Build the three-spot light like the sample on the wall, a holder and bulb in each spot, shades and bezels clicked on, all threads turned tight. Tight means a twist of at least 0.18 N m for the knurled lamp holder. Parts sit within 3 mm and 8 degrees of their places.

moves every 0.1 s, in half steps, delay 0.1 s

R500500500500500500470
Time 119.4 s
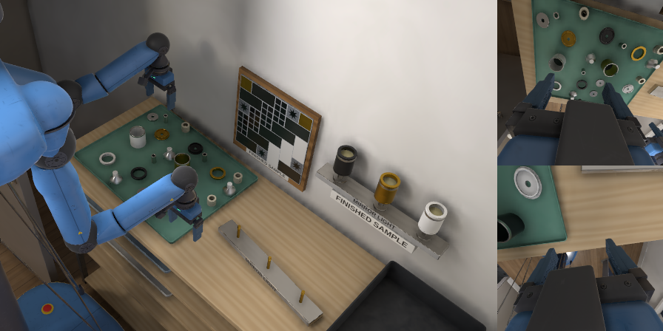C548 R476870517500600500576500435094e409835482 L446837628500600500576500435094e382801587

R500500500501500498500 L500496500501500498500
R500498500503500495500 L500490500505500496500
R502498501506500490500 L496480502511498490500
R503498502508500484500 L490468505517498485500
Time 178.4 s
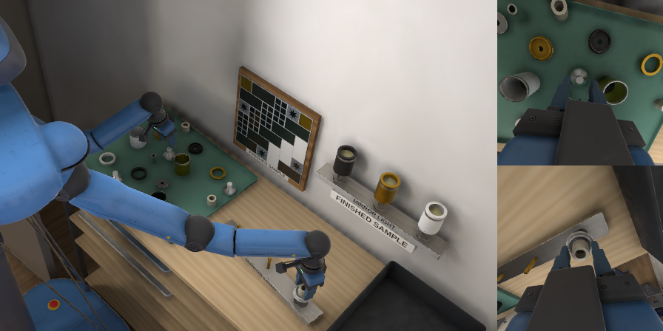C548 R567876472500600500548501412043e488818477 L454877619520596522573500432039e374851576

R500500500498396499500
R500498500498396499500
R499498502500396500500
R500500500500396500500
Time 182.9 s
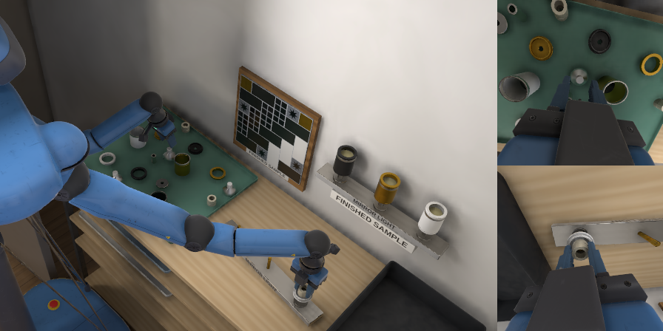C548 R567876471500600500432500574031e488819477 L453877619520596522573500432039e374851576

R500500500500596500512
R500500500500560500500
R500500500500522500500
hold
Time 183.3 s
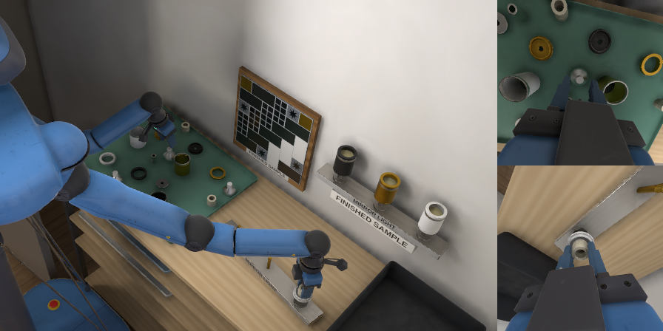C548 R567876471500600500482500598035e488818477 L453877619520596522573500432039e374851576

hold
hold
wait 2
R498500499500456500500
R498500499500412500500
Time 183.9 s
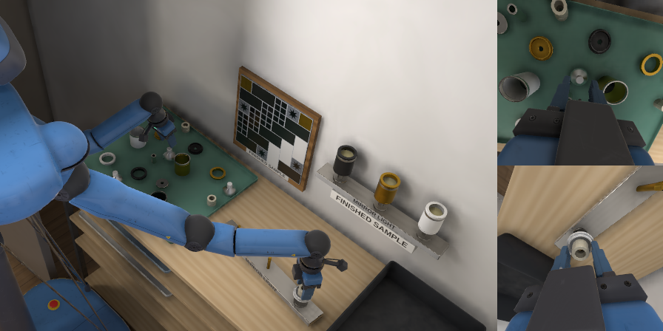C548 R567876471500600500478500598043e488818477 L454877619520596522573500432039e374851576

R500500500500398500500
R500500500500398500500
R499498502500396500500
R499498502500396500500
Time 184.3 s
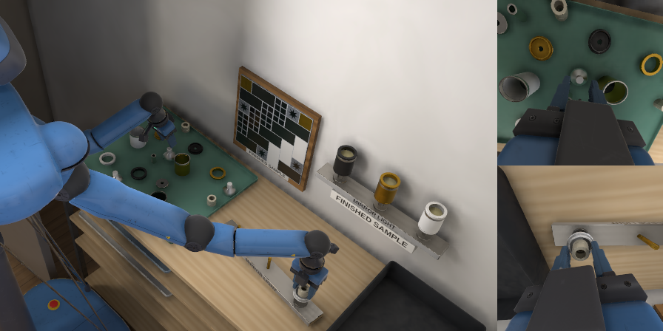C548 R567876471500600500416500555043e488819477 L454877619520596522573500432039e374851576

R500500500500398500500
R498500499500396500500
R498498499500396500500
R500500500500398500500
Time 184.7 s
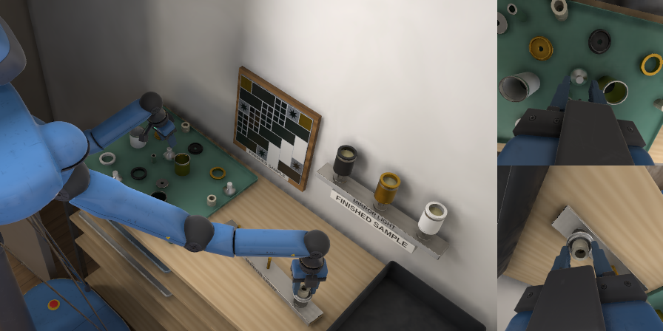C548 R567876472500600500402500479043e487819477 L454877619520596522573500432039e374851576

R500500500500398500500
R500500500500396500500
R498500499500396500500
R498498499500396500500
